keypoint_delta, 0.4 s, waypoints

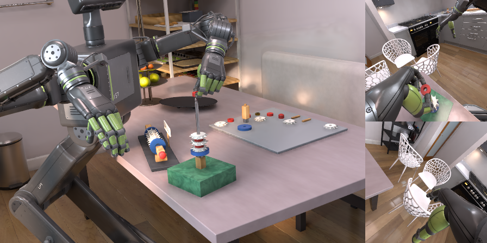R -199 337 950, 0 100 0, 76 1 -65, 96, tips 15 -12 123, 21 106 124, 4 106 125, -13 107 122, -28 104 102. L 13 332 1277, -43 90 -3, -9 0 100, 13, tips 18 -27 106, 18 -64 107, 6 -44 68, -10 -41 60, -21 -40 54. Base. Camera 604, -2 30 95, 100 8 0

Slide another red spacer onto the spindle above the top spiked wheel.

R500500500 L496558499500499496499499505t500499500i500503499m500500499r500500500l500500499 B500500500
